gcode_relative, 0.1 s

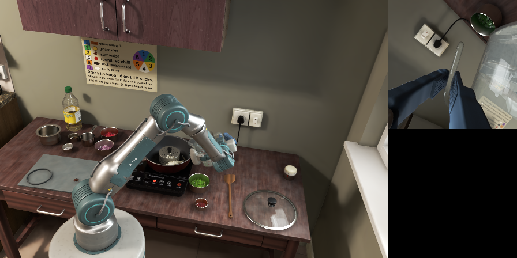R 381 -603 249, 93 -33 -17, 25 89 -37, 8. Base. Camera -858 -83 1142, 81 -24 -54, -26 -97 5

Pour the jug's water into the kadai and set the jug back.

G91 G1 X-1.2 Y1.0 Z1.0 A-0.5 B0.1 C0.0 S0.0
